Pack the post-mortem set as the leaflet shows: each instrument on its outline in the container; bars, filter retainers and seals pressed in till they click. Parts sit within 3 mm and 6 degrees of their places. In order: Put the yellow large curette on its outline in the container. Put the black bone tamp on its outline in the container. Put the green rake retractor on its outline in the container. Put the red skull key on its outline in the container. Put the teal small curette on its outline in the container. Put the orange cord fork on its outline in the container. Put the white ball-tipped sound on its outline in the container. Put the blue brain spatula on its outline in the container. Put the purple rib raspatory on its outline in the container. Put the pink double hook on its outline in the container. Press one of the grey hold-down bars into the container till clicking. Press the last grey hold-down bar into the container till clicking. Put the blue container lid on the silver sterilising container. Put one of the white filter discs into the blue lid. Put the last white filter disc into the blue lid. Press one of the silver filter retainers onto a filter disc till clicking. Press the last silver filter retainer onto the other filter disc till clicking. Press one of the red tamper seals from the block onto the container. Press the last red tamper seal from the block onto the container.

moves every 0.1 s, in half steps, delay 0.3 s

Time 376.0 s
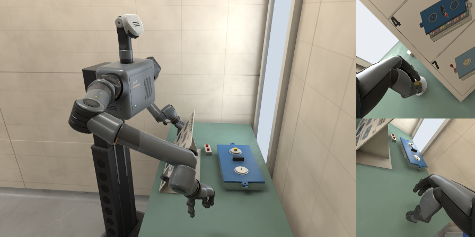C524 R514666429501600500572499569057t516509623i527583625m506584624r487540566e426574432 L505695609500600503404500527010t517469624i524443625m506440624r487460566e418606662

L500480500r500500497
L500488500r500500497
L500494500t503476491r500500497
hold
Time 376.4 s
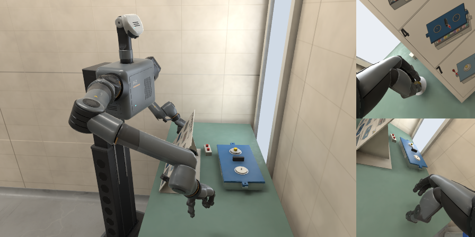C524 R514666429501600500572499569057t516509623i527583625m506584624r487540566e426574432 L505690609500600503404500527008t516467623i524445625m506440624r487460562e418603664

Lr500499497
hold
hold
L513480500500502500500t504476491r500499499e519488519
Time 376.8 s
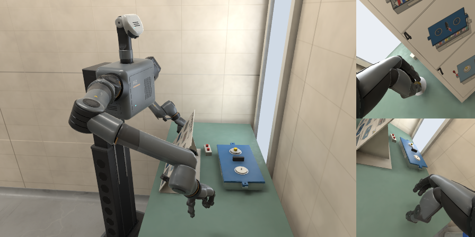C524 R514666429501600500572499569057t516509623i527583625m506584624r487540566e426574432 L505690609500600503404500527008t516467623i524445625m506440624r487459558e418603664

L527460499498506501500
L553452495498518501500
L577454491498530501500
L593458487498538501500
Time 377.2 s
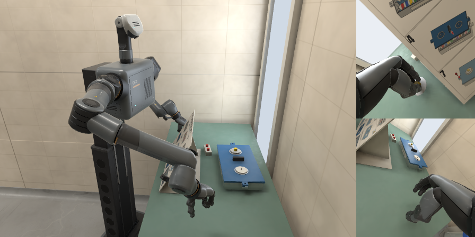C524 R514666429501600500572499569057t516509623i527583625m506584624r487540566e426574432 L507685609500600502404500529008t516467623i524445625m506440624r487458557e422600668

L597466482497544499500
L597474475497550499500
L592478473498550501500
L578482474498544501500
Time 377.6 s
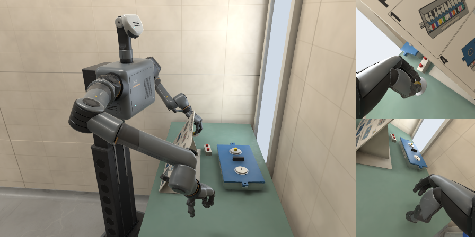C524 R514666430501600500572499569057t516509623i527583625m506584624r487540566e426574432 L527676606501600500416501554008t516467623i524445625m506441624r487458557e452591680

L562488477496538501500
L547494484498528501500
L540494488499520498500
L532494487497518499500
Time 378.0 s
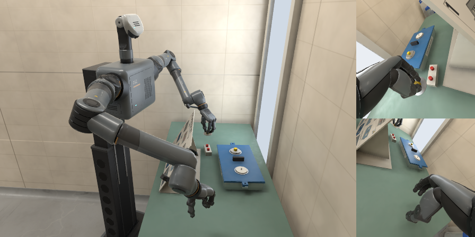C524 R514666429501600500572499569057t516509623i527583625m506584624r487540566e426574432 L546672599500600498441501581008t516467623i524445625m506441624r487458557e484573676

L528494488497516499500
L529496486500516500500
L530498481500520500500
L532498476500522500500
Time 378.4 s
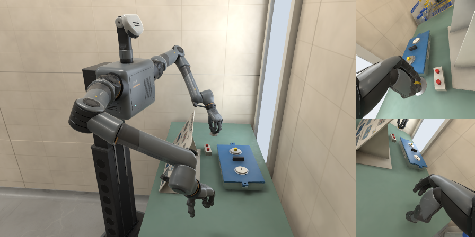C524 R514666429501600500572499569057t516509623i527583625m506584624r487540566e426574432 L552671597500600497451503587008t516467623i524445625m506441624r487458557e494568672

L537498471500526500500
L547498459498534501500
L558498442498544501500
L564498421498548501500
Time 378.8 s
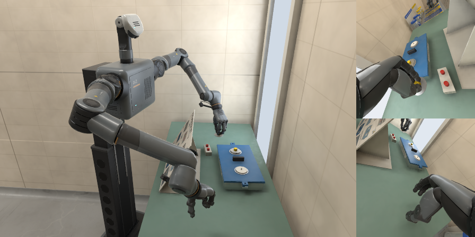C524 R514666429501600500572499569057t516509623i527583625m506584624r487540566e426574432 L560671591499600497469503595008t516467623i524445625m506441624r487458557e500575669

L563498405498546501500
L549500390499530503500
L537500384500512500500
L523498380
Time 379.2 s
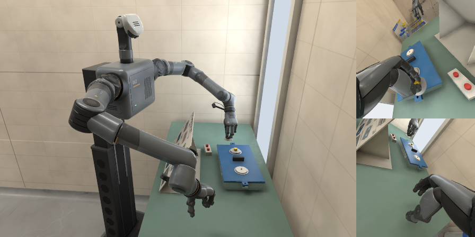C524 R514666430501600500572500569057t516509623i527583625m506584624r487540566e426574432 L572671576496600495499505600008t516467623i524445625m506441624r487458557e513595657

L512498380499500498500
L503500379
L497502380
L489506387e522512423
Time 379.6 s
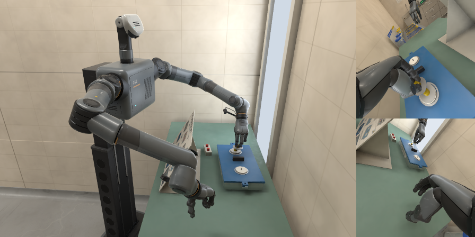C524 R514666429501600500572499569057t516509623i527583625m506584624r487540566e426574432 L578671546495600495505505600008t516467623i524445625m506441624r487458557e524604637

L485508401e515508432
L484510423e508508444
L487512443
L492510465
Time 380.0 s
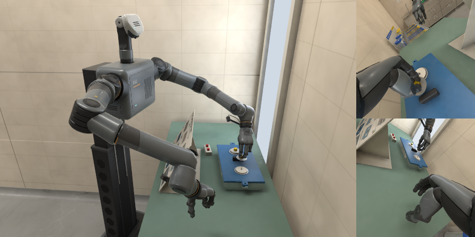C524 R514666429501600500572499569057t516509623i527583625m506584624r487540566e426574432 L576672523495600496505505600008t516467623i524445625m506441624r487458557e529607620

L495510480
L497506492
hold
L500500500
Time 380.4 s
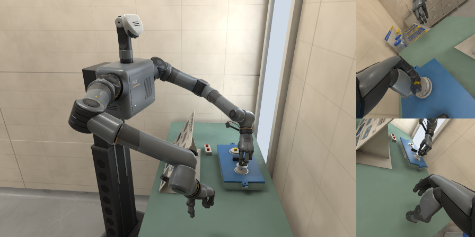C524 R514666429501600500572499569057t516509623i527583625m506584624r487540566e426574432 L574675516496600496504505600008t516467623i524445625m506441624r487458557e529608612

hold
L500500500
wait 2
L498504501499500498500
L497506499501500496500
L497508499
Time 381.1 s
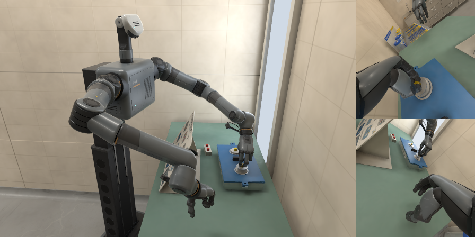C524 R514666429501600500572499569057t516509623i527583625m506584624r487540566e426574432 L574675516496600495504505600008t516467623i524445625m506441624r487458557e529609612

L498508501
L498510501
L500510500
L500508500
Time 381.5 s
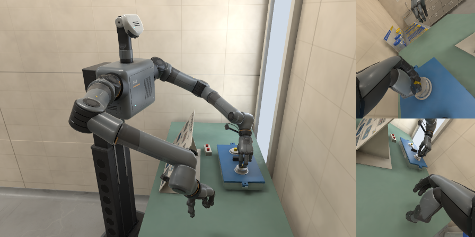C524 R514666429501600500572499569057t516509623i527583625m506584624r487540566e426574432 L574677515498600496504504600008t516467623i524445625m506441624r487458557e529609612

L500508500
L500510500
L500510500
hold
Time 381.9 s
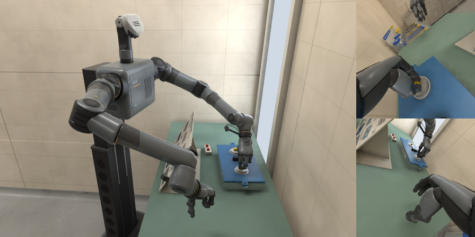C524 R514666429501600500572499569057t516509623i527583625m506584624r487540566e426574432 L574679515498600496504504600008t516467623i524445625m506441624r487458557e528610612

hold
hold
L501512502
L501516502
L501522502
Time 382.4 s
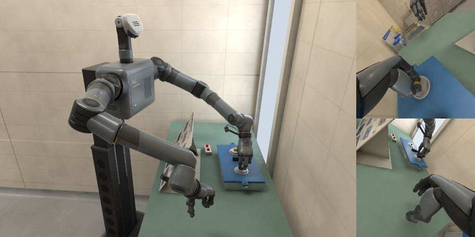C524 R514666430501600500572499569057t516509623i527583625m506584624r487540566e426574432 L574679515498600495504505600008t517467623i524445625m506441624r487458557e528610611

L501528502
L501530502
L501530502
hold
L501528502
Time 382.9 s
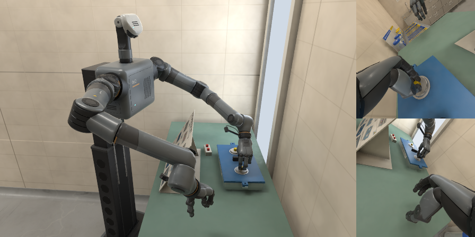C524 R514665430501600500572499569057t516509623i527583625m506584624r487540566e426574432 L574679515499600495504505600008t517467623i524445625m506441624r487458557e528611611

L501518504
L501508504
L501502502
L501498502
L501496502
